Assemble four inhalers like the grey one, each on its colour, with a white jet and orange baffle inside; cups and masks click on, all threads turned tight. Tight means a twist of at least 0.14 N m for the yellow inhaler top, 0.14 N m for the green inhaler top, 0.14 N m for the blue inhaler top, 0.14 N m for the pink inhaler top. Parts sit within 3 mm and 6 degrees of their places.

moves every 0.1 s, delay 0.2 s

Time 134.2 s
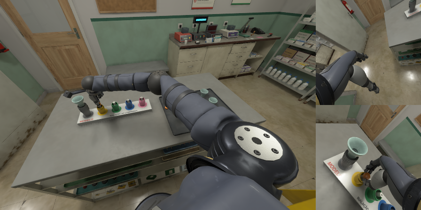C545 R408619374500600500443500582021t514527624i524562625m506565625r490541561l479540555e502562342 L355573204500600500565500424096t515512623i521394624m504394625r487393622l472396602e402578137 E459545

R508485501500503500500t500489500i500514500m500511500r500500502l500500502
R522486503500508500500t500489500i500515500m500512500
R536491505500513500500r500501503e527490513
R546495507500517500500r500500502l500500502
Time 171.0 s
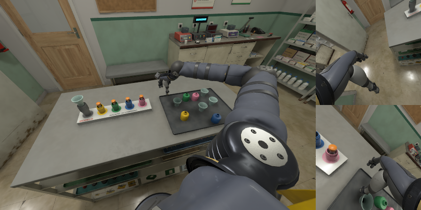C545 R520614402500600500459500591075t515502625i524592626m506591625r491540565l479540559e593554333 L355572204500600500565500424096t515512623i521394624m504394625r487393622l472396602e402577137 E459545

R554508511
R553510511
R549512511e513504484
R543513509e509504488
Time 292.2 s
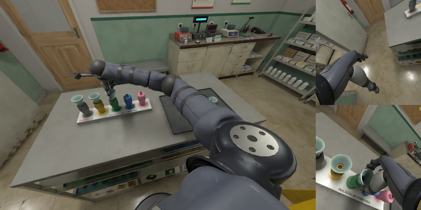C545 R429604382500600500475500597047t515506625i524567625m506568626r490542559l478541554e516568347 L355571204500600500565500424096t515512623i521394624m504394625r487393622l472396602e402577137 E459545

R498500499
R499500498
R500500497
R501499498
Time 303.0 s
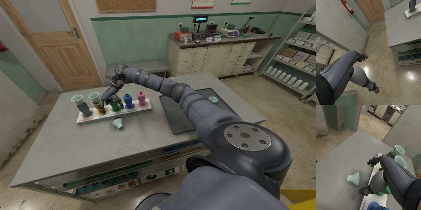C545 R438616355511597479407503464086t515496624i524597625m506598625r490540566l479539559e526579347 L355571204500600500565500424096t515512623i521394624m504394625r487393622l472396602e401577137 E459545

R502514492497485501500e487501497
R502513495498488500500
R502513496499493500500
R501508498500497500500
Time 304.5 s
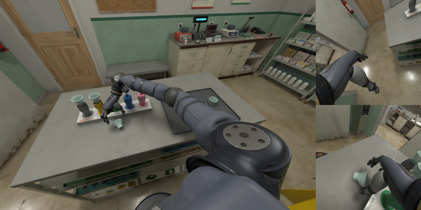C545 R439629351515597479419500441078t515501624i524593625m506594625r490540566l479539559e519584344 L355571204500600500565500424096t515512623i521394624m504394625r487393622l472396602e401577137 E459545

R501514501t500506500i500495500m500495500
R501511500t500505500i500495500m500495500
R500509500t500505500i500495500m500495500
R500505500t500505500i500495500m500495500
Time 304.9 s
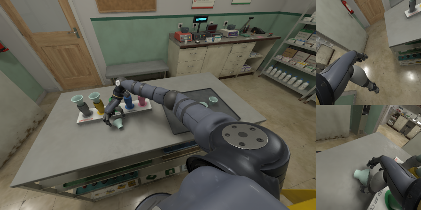C545 R439635351515597479419500441065t515507624i524587625m506588625r490540566l479539559e519586342 L355571204500600500565500424096t515512623i521394624m504394625r487393622l472396602e401577137 E459545

Rt500505500i500495500m500495500
Rt500504500i500495500m500495500
Rt500504500i500495500m500495500
R500500500500499500500t500499500i500495500m500501500
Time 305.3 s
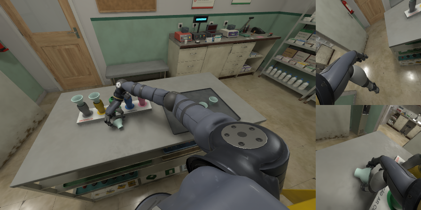C545 R439637351515597479419500441054t515513624i524581625m506582625r490540566l479539559e519587342 L355571204500600500565500424096t515512623i521394624m504394625r487393622l472396602e402577137 E459545

Ri500495500m500501500
Ri500495500
Rt500505500i500499500m500498500r500500499
Rt500510499i500499499m500495499r500500497l500500498
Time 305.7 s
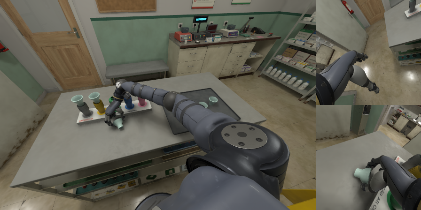C545 R439637351516597479420500441053t515512624i524576625m506582625r490540566l479539559e518587342 L355571204500600500565500424096t515512623i521394624m504394625r487393622l472396602e402577137 E459545

Rl501500497
R500497500i499496499r500500497
R500486500t500507500r500500497l501501498
R501472501501500500500m500496500l500500498
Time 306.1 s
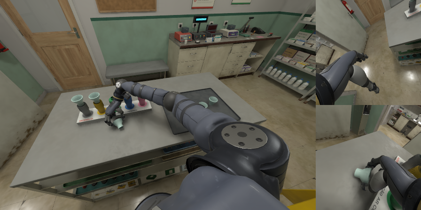C545 R439637351516597479420500440050t515514624i524577625m506581625r491540564l479539557e518587342 L355571204500600500565500424096t515512623i521394624m504394625r487393622l472396602e401577137 E459545

R505459506503500502500r499500497l500500498
R510453512505501504500e518480512
R517455519507501506500i500496500r500500497l500501498e525479513
R522459525510500507500
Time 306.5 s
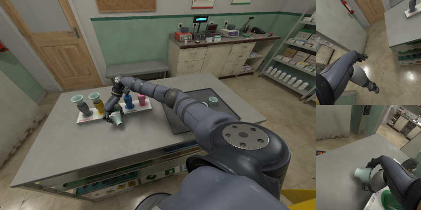C545 R441624353514597482420500441050t515514624i523576625m506580625r490540561l479540555e523581346 L355571204500600500565500424096t515512623i521394624m504394625r487393622l472396602e402577137 E459545

R526465530512500509500
R528470533514500510500r500501499l500501499
R529477535514500511500
R529481535514500511500
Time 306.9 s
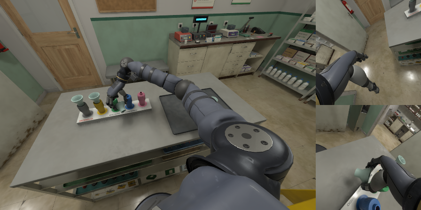C545 R451606367500600501419501441049t515514625i524576625m506580625r491540558l479541553e537574349 L355571204500600500565500424096t515512623i521394624m504394625r487393622l472396602e402577137 E459545

R530485535515500510500r499501499
R530488535515500510500
R530492535515500511500
R529495535515500511500e533498494
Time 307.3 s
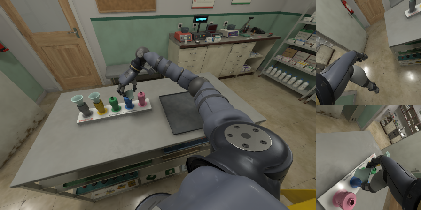C545 R463599383484596522419501441049t515514625i524576625m506580625r490542557l478541552e552573349 L355571204500600500565500424096t515512623i521394624m504394625r487393622l472396602e401577137 E459545

R529497536515500511500e531498493
R530500536514500511500
R530504536514500511500
R529507535515500511500
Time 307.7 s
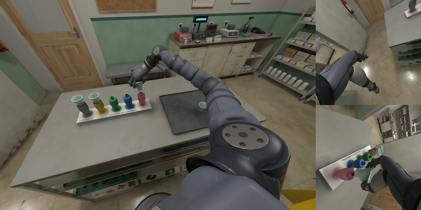C545 R474597397471587540419500441049t515514625i524576625m506580625r490542557l478541552e565573346 L355571204500600500565500424096t515512623i521394624m504394625r487393622l472396602e401577137 E459545

R529511535515500511500
R529517535515500510500
R527525535515500510500
R525533532513500510500t501508499r500501500
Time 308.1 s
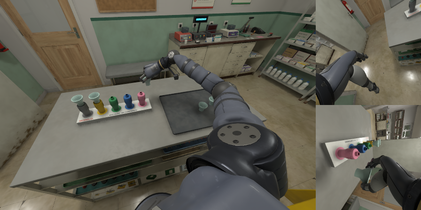C545 R486600413458570557419499441049t515514625i524576625m506580625r490542557l478541552e573576341 L355571204500600500565500424096t515512623i521394624m504394625r487393622l472396602e401577137 E459545

R519542524510500507500e496521493
R513547516507501504500e491521495
R506547508504500502500e488520495
R501543502502500501500
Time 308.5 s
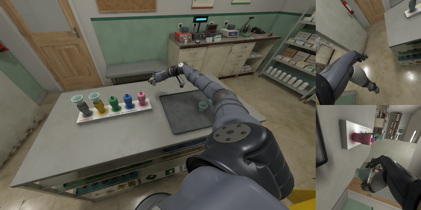C545 R496617426450553568419499442049t516514624i524576625m506580625r490542557l478541552e572586338 L355571204500600500565500424096t515512623i521394624m504394625r487393622l472396602e401577137 E459545

R499532500
R500522500
R500512500
R500507499
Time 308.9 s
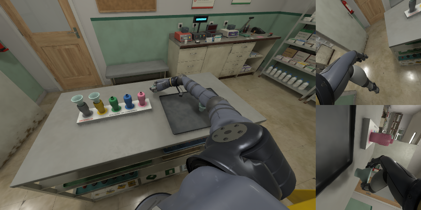C545 R496631427450551569419499442049t516514624i524576625m506580625r490542557l478541552e567592337 L355571204500600500565500424096t515512623i521394624m504394625r487393622l472396602e402577137 E459545

R500504500
R500504500
hold
hold
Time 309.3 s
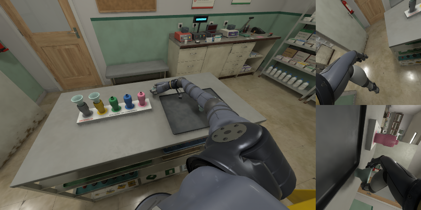C545 R496634427450552569419500442049t516514624i524576625m506580625r490542557l478541552e566593337 L355571204500600500565500424096t515512623i521394624m504394625r487393622l472396602e401577137 E459545

hold
Rt500504500i500498500m500498500
R500499500t501500500i500500501m500499500
Rt500498500i500502500m500502500
R500498500t500497500i500503500m500503500
R500496500497504500500t500496500i500504499m500504500
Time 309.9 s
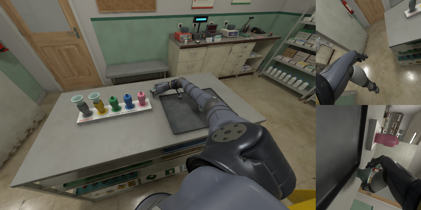C545 R496634427450552569419500442052t516513624i524577626m506581626r490542557l478541552e566593337 L355571204500600500565500424096t515512623i521394624m504394625r487393622l472396602e401577137 E459545

R499495500493508500500t500493500i500510500m500507500r500500502l500500502
R499494500489511500500t500486500i500517500m500515500r500500503l501498503
R499494501487512500500m500512500r500500504l500499503
R499494501487513500500t499491500r500498505l501498504
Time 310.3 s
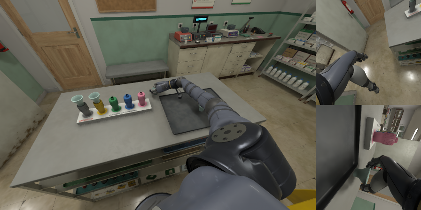C545 R496633427455557569415496448063t516508624i524584626m506587626r490542558l478541553e568592337 L355571204500600500565500424096t515512623i521394624m504394625r487393622l472396602e401577137 E459545

R499495501487514500500
R498494501487514500500r500498503l501499503
R499494501486514500500r500500502
R499494502486514500500r500500502l500500502
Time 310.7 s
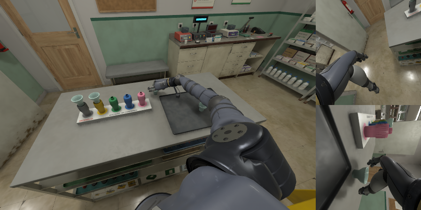C545 R496631427469570564406488468085t515496624i524596626m506597626r490540564l479539558e570588338 L355571204500600500565500424096t515512623i521394624m504394625r487393622l472396602e401577137 E459545

R499495502486514500500e500485506
R499495502486514500500
R499495502487514500500
R499495501487514500500
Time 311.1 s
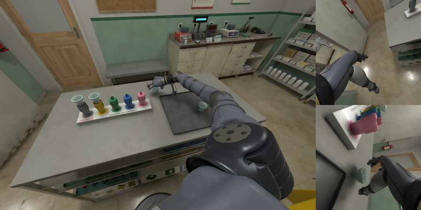C545 R496629427481582554402484491085t515496625i524596626m506597626r490540566l479539560e570582341 L355571204500600500565500424096t515512623i521394624m504394625r487393622l472396602e402577137 E459545

R499495502486514500500
R499495502486514500500
R499496502486514500500
R499496502486514500500
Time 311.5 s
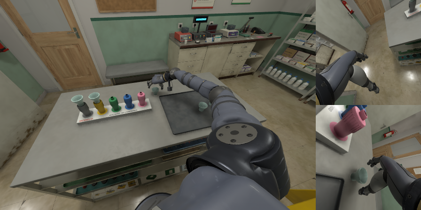C545 R496628428491592539402484514085t515496625i524596626m506597626r490540566l479539560e568578343 L355571204500600500565500424096t515512623i521394624m504394625r487393622l472396602e401577137 E459545

R499496502487514500500
R500496502487514499500
R500497502487513499500
R499497503487513500500
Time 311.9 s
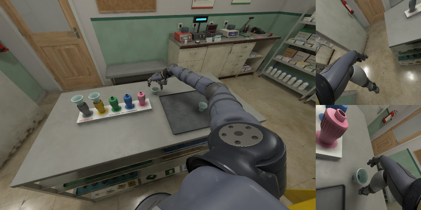C545 R496626428497598521408489537085t515496625i524596626m506597626r490540566l479539560e563576345 L355571204500600500565500424096t515512623i521394624m504394625r487393622l472396602e402577137 E459545

R500497502488512500500
R500498501492508500500
R500499501495505500500
R500500501497503500500
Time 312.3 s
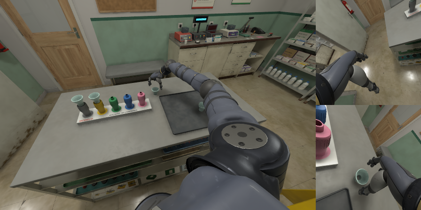C545 R496625428500600503416498554085t515496625i524596626m506597626r490540566l479539560e557574347 L355571204500600500565500424096t515512623i521394624m504394625r487393622l472396602e402577137 E459545

R500500500
hold
hold
hold
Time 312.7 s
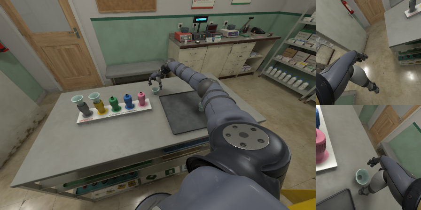C545 R496625428500600500418500557085t515496625i524596626m506597626r490540566l479539560e556574348 L355571204500600500565500424096t515512623i521394624m504394625r487393622l472396602e402577137 E459545

R500506499t500504500i500496500m500496500
R499511498
R499512498t500504500i500496500m500496500
R499510500t500504500i500496500m500496500
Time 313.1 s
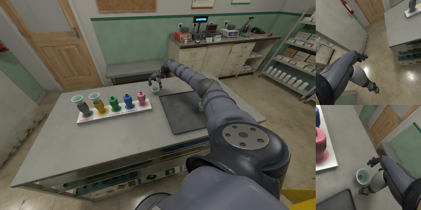C545 R496628428500600500418500557078t515500625i524593626m506594626r490540566l479539560e556575347 L355571204500600500565500424096t515512623i521394624m504394625r487393622l472396602e402577137 E459545

R500509500t500504500i500496500m500495500
R500508500t500504500i500496500
Rt500504500i500496500m500495500
Rt500504500i500496500m500495500
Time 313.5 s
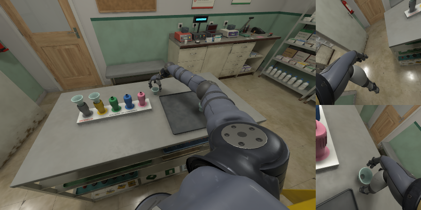C545 R496632428500600500418500557070t515504625i524588626m506589626r490540566l479539560e555577347 L355571204500600500565500424096t515512623i521394624m504394625r487393622l472396602e402577137 E459545

Rt500504500i500496500m500495500
Rt500504500i500495500m500495500
Rt500504500i500495500m500495500
Rt500504500i500495500m500495500
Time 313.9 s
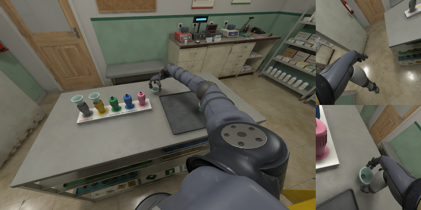C545 R496632428500600500418500557059t515509625i524583626m506583626r490540566l479539560e555577347 L355571204500600500565500424096t515512623i521394624m504394625r487393622l472396602e402577137 E459545

Rt500504500i500495500m500494500
Rt500504500i500495500m500494500
R499498499t500499500i500495500m500500499
R494487495500501500500t500503500i500499500m500498499
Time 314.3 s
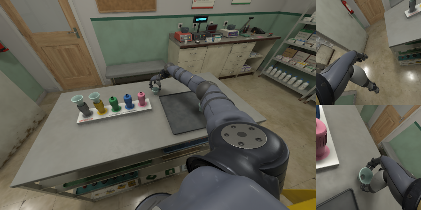C545 R496632428500600500418500557053t515510625i524579626m506578626r490540566l479539560e555577347 L355571204500600500565500424096t515512623i521394624m504394625r487393622l472396602e402577137 E459545

R487475490500503500500t500507500i499499500m500497499r500500498l500501498
R477467483500506500500r500500497l501500497e510485502
R468465477500508500500i499498499
R462467473500508500500m500496499r500500497l501500497
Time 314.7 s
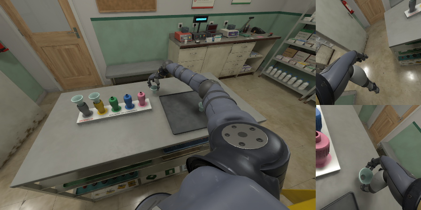C545 R490623424500600500421500561052t515511625i524578626m506578625r490540564l478539558e558573347 L355571204500600500565500424096t515512623i521394624m504394625r487393622l472396602e401577137 E459545

R461471472500509500500r500500497
R460473471500509500500i500497500l500501498
R459475470499509500500
R458476470499510500500r500501498l500501498
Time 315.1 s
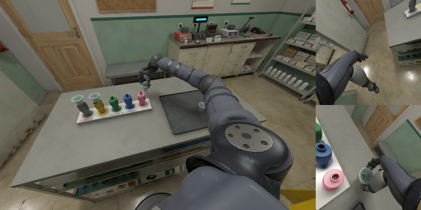C545 R474610412500600500429500571052t515511625i523578625m506578625r490540561l479540555e556569349 L355571204500600500565500424096t515512623i521394624m504394625r487393622l472396602e402577137 E459545

R458477470500510500500e473492505
R457479469500510500500e470491504
R457481469500510500500e465491503
R456484468500510500500
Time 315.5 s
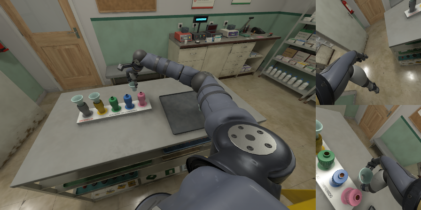C545 R453599397500600500442500581052t515511625i524578625m506578625r490541559l479541553e545566351 L355571204500600500565500424096t515512623i521394624m504394625r487393622l472396602e401577137 E459545

R456487468500510500500
R458492470500509500500
R463499473500508500500
R475505482500506500500
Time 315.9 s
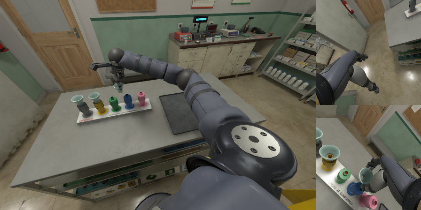C545 R435595384500600500454500589052t515511625i524578625m506578625r490541559l479541553e527564350 L355571204500600500565500424096t515512623i521394624m504394625r487393622l472396602e402577137 E459545

R488509491
R496508497499501500500
R499504499
hold
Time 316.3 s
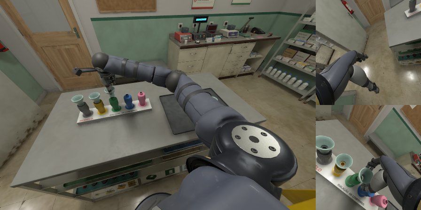C545 R430597380500600500458500591052t515511625i524578625m506578625r490541559l479541553e520565349 L355571204500600500565500424096t515512623i521394624m504394625r487393622l472396602e402577137 E459545

hold
hold
R500500500
hold
